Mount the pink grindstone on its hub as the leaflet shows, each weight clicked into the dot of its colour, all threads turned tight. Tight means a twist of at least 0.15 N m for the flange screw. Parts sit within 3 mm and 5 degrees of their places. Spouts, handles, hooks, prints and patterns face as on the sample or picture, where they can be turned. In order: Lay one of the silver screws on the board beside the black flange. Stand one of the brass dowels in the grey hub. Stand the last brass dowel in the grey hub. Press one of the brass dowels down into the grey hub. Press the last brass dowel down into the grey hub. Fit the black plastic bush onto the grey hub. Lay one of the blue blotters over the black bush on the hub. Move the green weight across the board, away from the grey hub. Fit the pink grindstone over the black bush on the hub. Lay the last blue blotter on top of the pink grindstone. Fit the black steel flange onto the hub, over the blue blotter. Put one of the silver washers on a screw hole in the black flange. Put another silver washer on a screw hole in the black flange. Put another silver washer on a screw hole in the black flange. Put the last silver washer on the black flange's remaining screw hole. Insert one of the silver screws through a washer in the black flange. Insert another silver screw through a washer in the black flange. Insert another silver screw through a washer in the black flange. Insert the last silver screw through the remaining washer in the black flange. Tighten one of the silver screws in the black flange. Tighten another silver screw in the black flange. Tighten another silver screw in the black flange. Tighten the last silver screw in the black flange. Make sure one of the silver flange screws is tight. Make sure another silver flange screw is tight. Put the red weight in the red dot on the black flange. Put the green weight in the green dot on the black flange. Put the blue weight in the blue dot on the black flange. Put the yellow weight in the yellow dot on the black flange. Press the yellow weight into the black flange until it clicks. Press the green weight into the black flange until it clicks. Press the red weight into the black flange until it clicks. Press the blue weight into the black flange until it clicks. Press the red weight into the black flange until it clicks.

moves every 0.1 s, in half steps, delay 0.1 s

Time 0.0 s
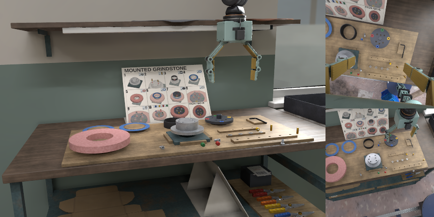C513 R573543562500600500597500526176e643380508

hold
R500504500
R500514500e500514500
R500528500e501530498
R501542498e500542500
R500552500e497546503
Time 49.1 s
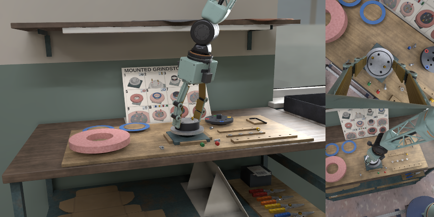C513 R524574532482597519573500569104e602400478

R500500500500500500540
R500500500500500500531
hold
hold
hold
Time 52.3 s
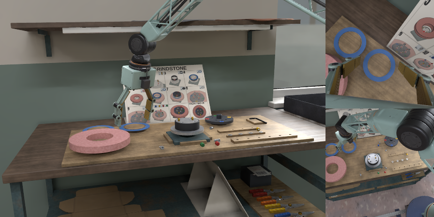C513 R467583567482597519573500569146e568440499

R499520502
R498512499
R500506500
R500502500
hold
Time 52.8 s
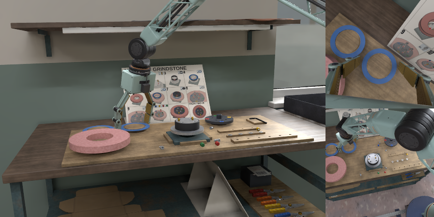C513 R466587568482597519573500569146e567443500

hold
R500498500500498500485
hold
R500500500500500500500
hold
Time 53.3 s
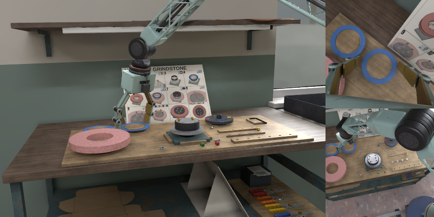C513 R466587568482597519572500569141e567443500

hold
R500500500500500500497
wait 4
R500494500
R500486500
R500464500
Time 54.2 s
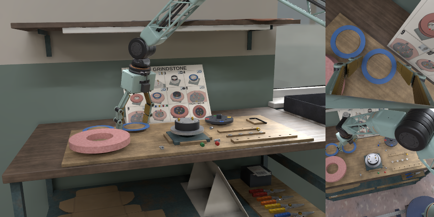C513 R466587568482597519572500569132e567442500

R503442499
R514422493500502500500
R528418483498506499500
R552430467498510499500
R573452456499514497500
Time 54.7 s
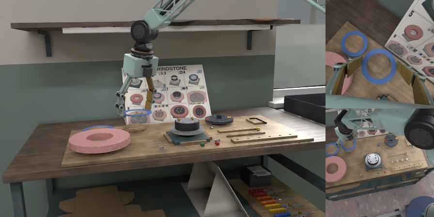C513 R471569565482596519574501567132e573432496

R593474444499516497500
R600490438499518497500
R605498436499518497500
R606500434498518495500
R607502435498520495500
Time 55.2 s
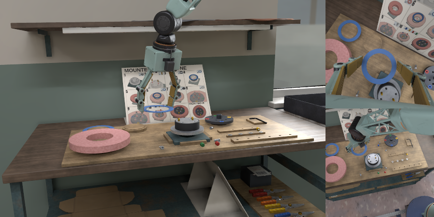C513 R496564550484596523583501555132e589412485

R602504437498520495500
R592510446496516494500
R578518455496514494500
R553522469498510495500
R529524481498506495500
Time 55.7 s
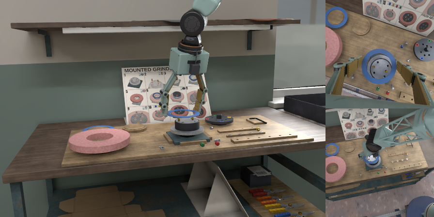C513 R519566537487596524590501543132e601400476

R512520492
R503512497
hold
hold
hold
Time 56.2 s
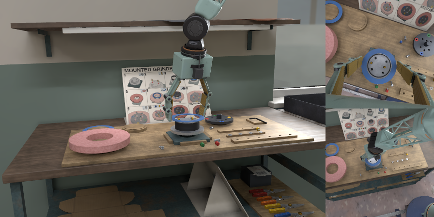C513 R523570534490597524591500541132e601400476

hold
hold
R500504500
R500508500
R500516500
R500522500
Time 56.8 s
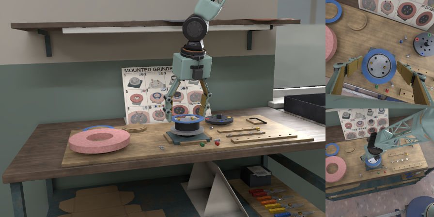C513 R523571534490597524591500541132e600401476

R500528500
R500528500
R500526500
R500524500
R500518500
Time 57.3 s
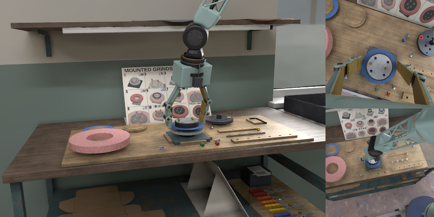C513 R523578534490597524591500540132e596404478

R500510500
hold
hold
R500500500500500500511
hold
hold
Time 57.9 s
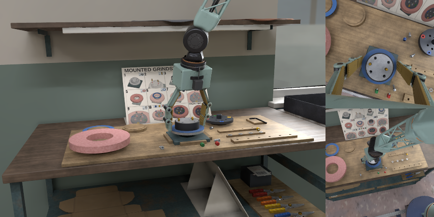C513 R523580534490597524591500541132e595405479

hold
R500498500
R500490500
R505480493498502499500
R511472478494504500500
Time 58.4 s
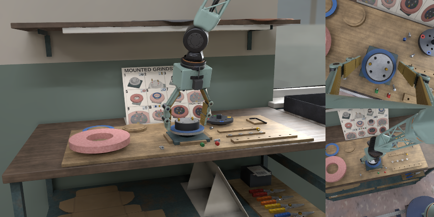C513 R523579534490597524591500541144e595405479

R523474453484506496500
R537484422475508492500
R547496402468510488500
R550504395467510487500
R542508411470508488460
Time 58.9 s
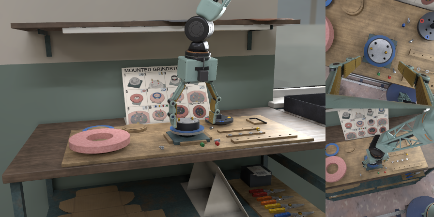C513 R531574519496599510594501534144e601400475

R531510439478506491460
R515514467483504493460
R507512488491502496460
R501506498494500498460
R500502500496500499460
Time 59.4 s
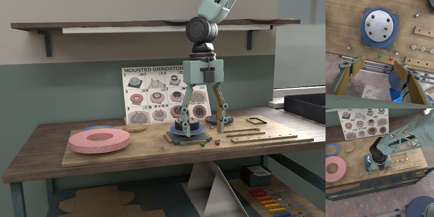C513 R537577505502600495595500530106e600400474

R500502500498500499460
R502502501500500500460
R502500501500500500460
R500500500500500500472
hold
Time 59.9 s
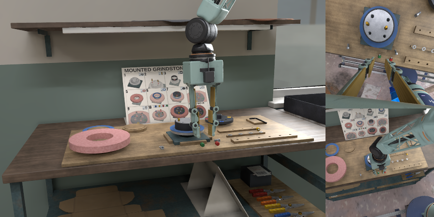C513 R538577505502600493596500530034e600400475

hold
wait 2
R500504500
R500508500
R498522499
R499532497
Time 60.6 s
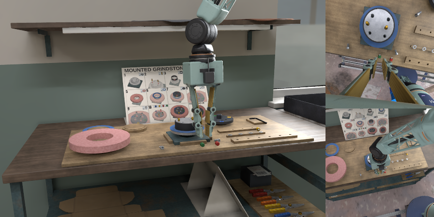C513 R537578505502600493595500530021e600401475

R497540497
R496534499
R498524499
R500512500
R500504500
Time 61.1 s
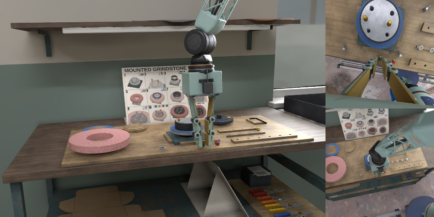C513 R537587504503600493595499530021e594405478

hold
hold
R500498500500500500479
hold
hold
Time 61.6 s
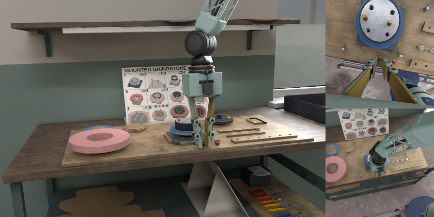C513 R537587504502600493595500530019e594405478

hold
hold
hold
R502496501500504500500
R506490500500510500500
R516478504502524501500
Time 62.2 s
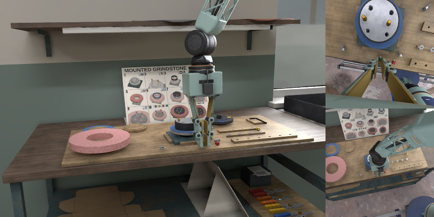C513 R537586504502600493596500528013e594405478

R523468507502538501500
R533466509500556500500
R540472514500568500500
R545484516501574498500
R544494513501576498500
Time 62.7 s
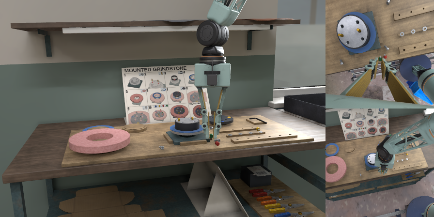C513 R545579507498600494598501480013e604399477

R544506513501576498500
R544510513500574500500
R539518511500566500500
R533526509498554499500
R521532506499536497500
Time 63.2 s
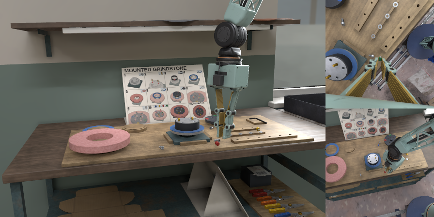C513 R556582510494600496564501424013e611396479

R511528504501520498500
R504518501500508500500
R502508501500502500500
R502504501
hold
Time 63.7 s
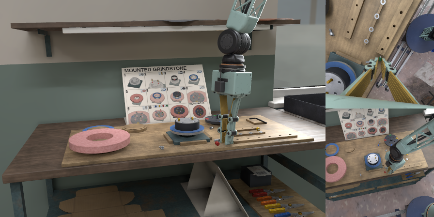C513 R559587511494600496553500415013e609398483

hold
hold
R500500500500500500510
R500500500500500500508
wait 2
R500496500
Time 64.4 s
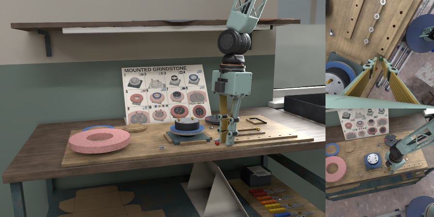C513 R559587511494600496553500415021e608398483

R500490500
R494474500500498500500
R481452499500496500500
R456442498503490499500
R426448497503484499500
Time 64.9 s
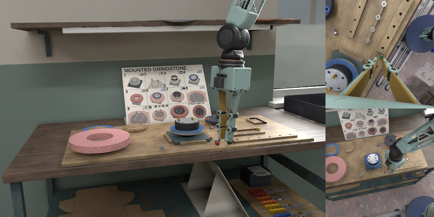C513 R557581511494600496554500416021e612395480

R399470495501480498500
R379486495501476498500
R369498494503472499500
R367502493502472501500
R367502493501472503500
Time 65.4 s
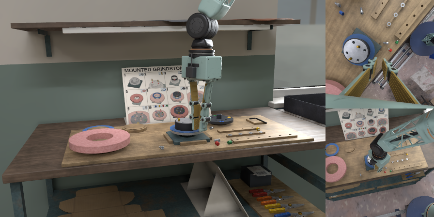C513 R531573510498600498570500428021e601400475

R367504495503472503500
R367504493503472503540
R368502491503472503540
R367504493501472503540
R367504493501472503540
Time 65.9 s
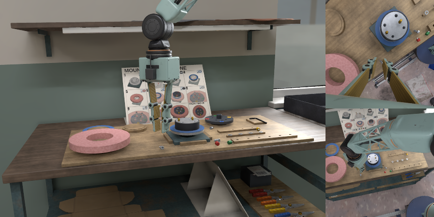C513 R496573508500600499586499449030e580414473

R375506496502474505537
R386508494502476505500
R412510495502482505500
R439518495500488504500
R468514498500494504500
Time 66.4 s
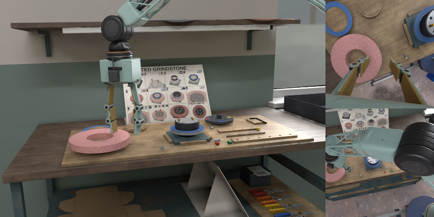C513 R465574506502600500595498469081e562433472

R487512499
R498506499
hold
hold
hold
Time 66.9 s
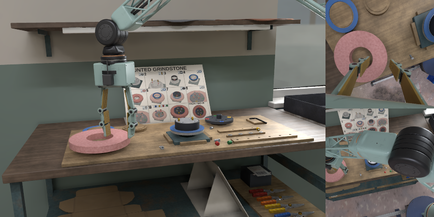C513 R462576506501600500596499472081e559436472

hold
hold
R500504500
R500508500
R500516500
R500524500
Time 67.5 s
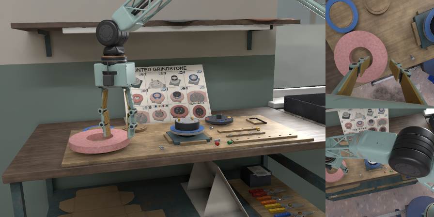C513 R461577506500600500596500472081e559436472

R500530500
R500528500
R499518502
R499510502
hold
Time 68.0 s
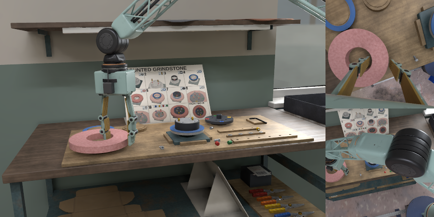C513 R461584506500600500596500472081e557439473

hold
R501498498502500501460
R501500498500500500460
R500500500500500500460
R499500502500500500460
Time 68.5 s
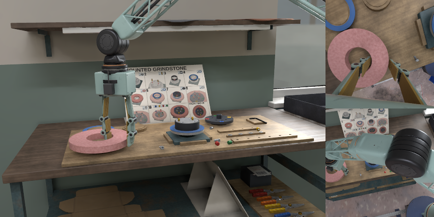C513 R461584506500600500596500472073e557439473

R499500502500498500490
R499500502500498500490
R499500502500498500490
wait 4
R499498502
R499494502
R499480502
R502464501502500501500
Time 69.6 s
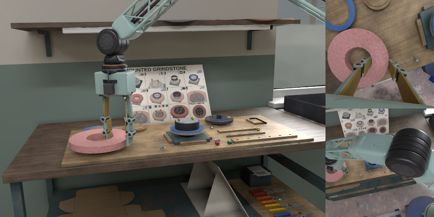C513 R461584506500600500596499472063e557439473

R506444500501504503500
R516428502502506507500
R531422508502512512500
R550422509504518512500
R567424511505524510500
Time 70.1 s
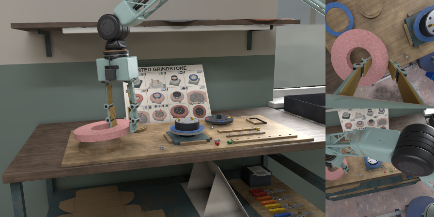C513 R467571507503600499593497465064e561433473

R576440515503526508500
R582464522504528506500
R583482529503528503500
R582486532505528504500
R580488536504528506500
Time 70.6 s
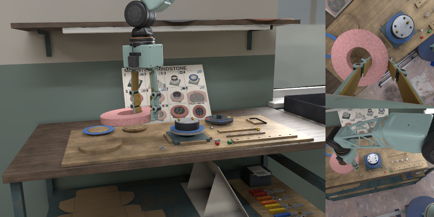C513 R488562512501600500580499441064e578416473

R582488537506530507500
R584488537506530507500
R586488527507530505500
R585488519507528505500
R584490499507526503500
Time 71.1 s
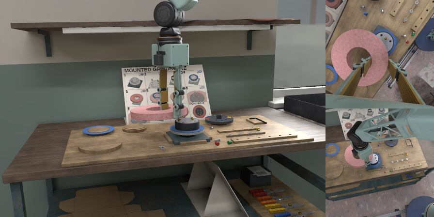C513 R508562521499600501562501421064e592406477

R584490484507524503500
R574494471507520503500
R561498466507516503500
R538500470506510500500
R521498480506504500500
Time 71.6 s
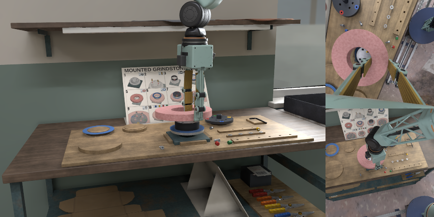C513 R530564516498600502541503409064e605397474

R507496492506500500500
hold
hold
R500490500
hold
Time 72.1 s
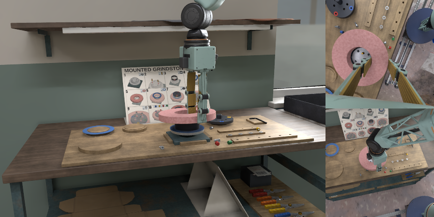C513 R532565514499600501540501408065e605397473

hold
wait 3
R501488503
hold
hold
R502488501
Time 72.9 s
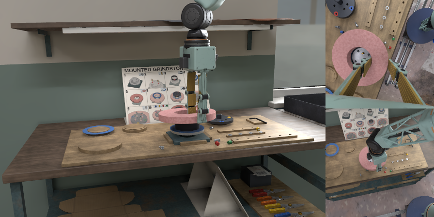C513 R532565514499600501540501408065e605397473

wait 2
R502492501
R502496501
R500500500509500504500
R500504500
R500508500511500504500
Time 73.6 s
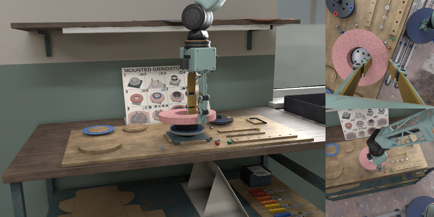C513 R532566514499600501540502408065e605397473

R502508501
R502500501
R502496501
hold
hold
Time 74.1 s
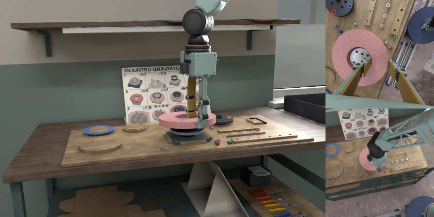C513 R532570514499600503540503408065e603398474

R502492501509500504505
R500492500513500505500
R501492498515500506500
R503492497511500504506
R503492499507500503500
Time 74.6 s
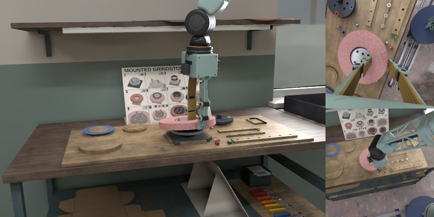C513 R532570514496600509540509409067e604397471

R501494498506500502500
R501496498
R503506499504500501510
R502504501504500501500
R501504498502500501503
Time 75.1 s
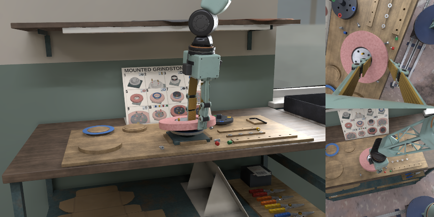C513 R532570514494599513540514409070e605396469

hold
hold
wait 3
R500502500
hold
hold
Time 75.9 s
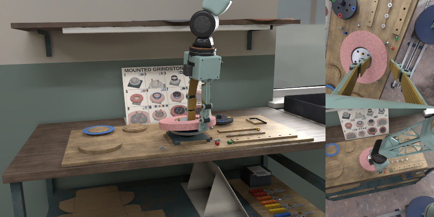C513 R532571514494599514540515409079e604396469

hold
R500494500
R500486500498500499500
R499470502496500499500
R498462506493500497500
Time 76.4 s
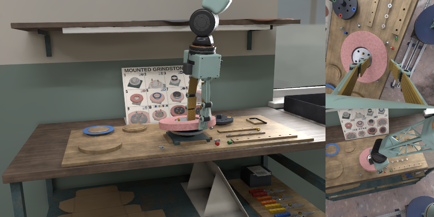C513 R532569514494599513540514409079e605395469

R490468513
R482484523496500499500
R482498525
R484504524
R490510513
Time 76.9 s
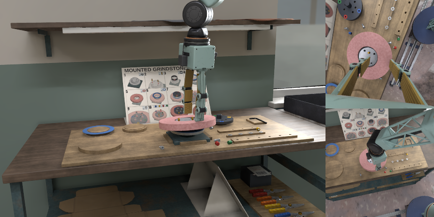C513 R529563518496599509540510409079e606395471

R496514505
R500516500
R500518500
R500518500500500500500
R500516500
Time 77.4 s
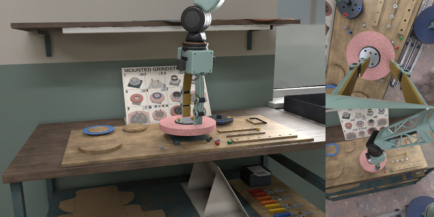C513 R528567520496599509540510409079e603398473

R500510500
R500506500
hold
hold
hold
